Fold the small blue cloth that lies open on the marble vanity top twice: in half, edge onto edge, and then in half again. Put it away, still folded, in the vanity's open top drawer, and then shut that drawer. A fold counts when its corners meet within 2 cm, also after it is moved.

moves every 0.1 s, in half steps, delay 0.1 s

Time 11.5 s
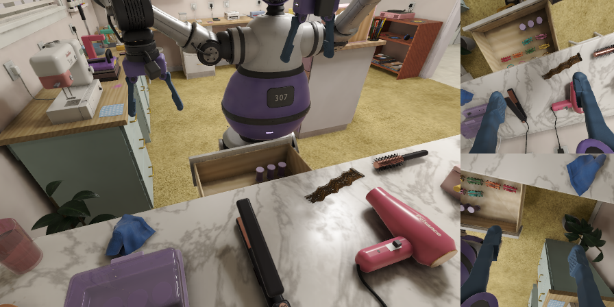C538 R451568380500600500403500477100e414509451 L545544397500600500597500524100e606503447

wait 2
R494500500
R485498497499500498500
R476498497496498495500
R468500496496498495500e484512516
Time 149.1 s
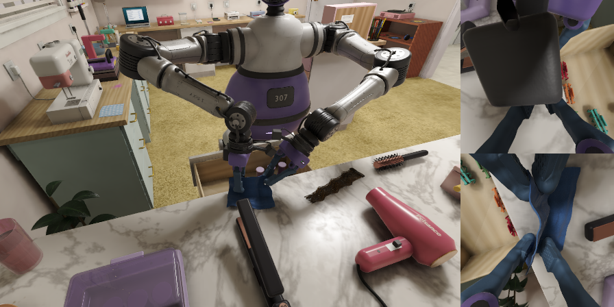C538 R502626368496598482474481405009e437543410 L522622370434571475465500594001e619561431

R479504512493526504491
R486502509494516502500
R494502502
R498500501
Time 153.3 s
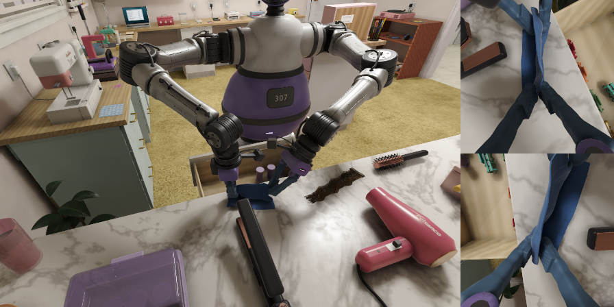C538 R498627364507600505498506400002e435547410 L525625363446582480481512598001e609562429

hold
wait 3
R500504497507500502500 L500498497500498503500
R499508496512500505500 L499496493501496504500
R500510494516498507500 L499496490501496504500
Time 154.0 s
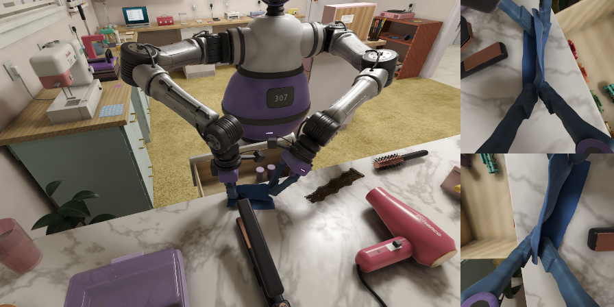C538 R498628364507599509497509400002e436547409 L525625363446581480480511597001e610562429

R499510496518498506500 L499494493502496506500
R499510496518500506500 L499494493502494506500
R499510496515500506510 L501494492501494504500
R499504493508500504508 L500496494500498503500
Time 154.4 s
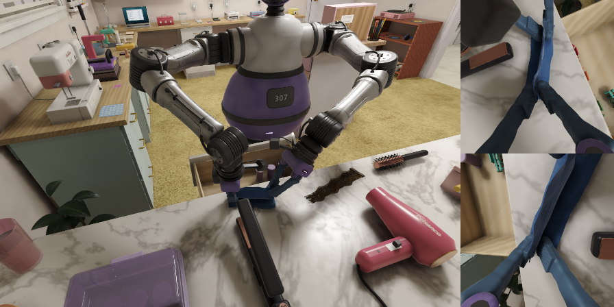C538 R498630363502597523497523403002e444551405 L524624361443579479476509597001e610563429

R499498490501500502518 L502498499
R501496489493500501500
R500494487484500500520e491482505 L500500500
R497494487482500500500 L500500494501496504500
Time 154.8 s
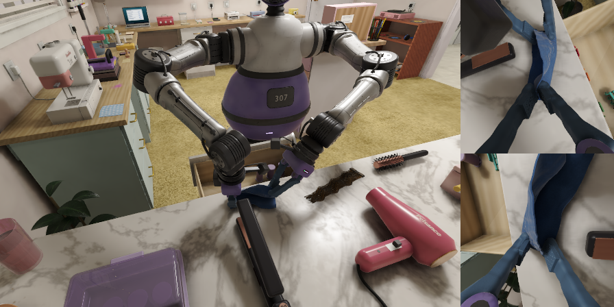C538 R498630361501598521497521402027e446551405 L525623360443579478476509597001e610563430

R498492488482500500505 L501502492504492507500
R499480493485500497500 L502502490505490509500
R500468497489500496505 L501502489505490509500
R500462500490500495500 L501500489505490509500
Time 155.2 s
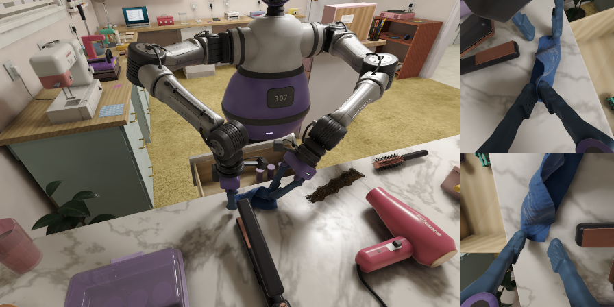C538 R497626359502600508497508400038e442547407 L525624359440576477470505595001e610564430

R500462500490500495505 L502502490506492508500
R503466503493500495500 L502502493504496505500
R505470506498500494505
R505472509498500494500
